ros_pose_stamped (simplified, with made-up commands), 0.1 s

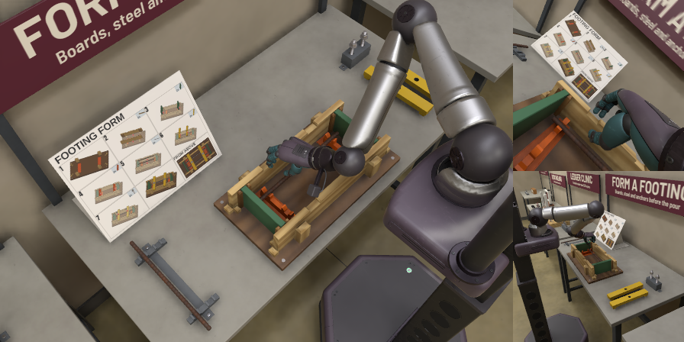R 455 164 960, 33 7 -94, 91 26 34, 31, tips 15 24 124, 24 70 125, 6 70 125, -10 40 66, -22 39 60. Base. Camera -46 713 2154, 38 -35 -85, -69 -72 -1
pose: {position: {x: 0.4552, y: 0.1640, z: 0.9601}, orientation: {x: 0.595, y: 0.785, z: 0.130, w: 0.110}}
gripper: {position: 0.0313}
thumb: {thumb_x: 0.0146, thumb_y: 0.0237, thumb_z: 0.1242}
index: {index_x: 0.0235, index_y: 0.0700, index_z: 0.1250}
middle: {middle_x: 0.0059, middle_y: 0.0701, middle_z: 0.1250}
ring: {ring_x: -0.0100, ring_y: 0.0402, ring_z: 0.0659}
little: {little_x: -0.0216, little_y: 0.0391, little_z: 0.0595}
base: {forward: 0.0000, left: 0.0000, turn_left: 0.000}

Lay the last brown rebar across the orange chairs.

pose: {position: {x: 0.4560, y: 0.2277, z: 0.9617}, orientation: {x: 0.516, y: 0.844, z: 0.120, w: 0.081}}
gripper: {position: 0.0318}
thumb: {thumb_x: 0.0147, thumb_y: 0.0234, thumb_z: 0.1242}
index: {index_x: 0.0235, index_y: 0.0702, index_z: 0.1250}
middle: {middle_x: 0.0059, middle_y: 0.0703, middle_z: 0.1249}
ring: {ring_x: -0.0100, ring_y: 0.0404, ring_z: 0.0657}
little: {little_x: -0.0215, little_y: 0.0386, little_z: 0.0590}
